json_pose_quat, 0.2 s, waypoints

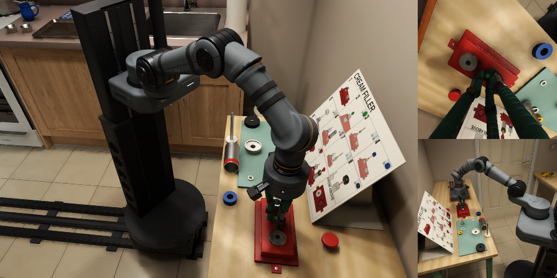R 671 -103 915, 0 0 -100, -91 -41 0, 18. Base. Camera 863 -567 1615, -51 55 -66, 75 66 -2
{"arm": {"position": [0.671, -0.103, 0.915], "rotation": [0.000, -0.838, 0.545, -0.002], "gripper": 0.018}, "base": [0.000, 0.000, 0.000]}

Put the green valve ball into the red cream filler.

{"arm": {"rotation": [0.001, -0.839, 0.545, -0.006]}}
